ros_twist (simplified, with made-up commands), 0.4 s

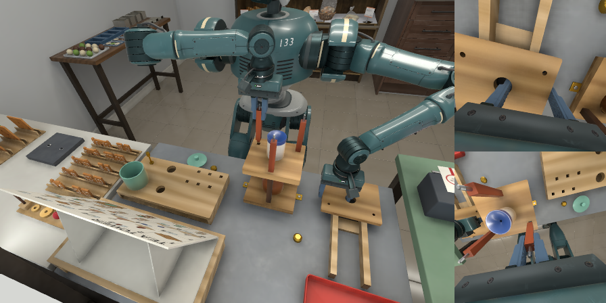R 288 22 1013, 0 0 -100, -2 -100 0, 15. L 329 287 758, 0 0 -100, -2 -100 0, 72. Base. Camera 851 144 1418, -66 -28 -69, -32 94 -7

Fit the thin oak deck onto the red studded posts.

right_twist: {linear: {x: -0.001, y: -0.002, z: -0.015}, angular: {x: 0.00, y: 0.00, z: 0.00}}
right_gripper: {position: 0.007}
left_twist: {linear: {x: 0.000, y: 0.000, z: 0.000}, angular: {x: 0.00, y: 0.00, z: 0.00}}
left_gripper: {position: 0.060}
cmd_vel: {linear: {x: 0.000, y: 0.000}, angular: {z: 0.000}}
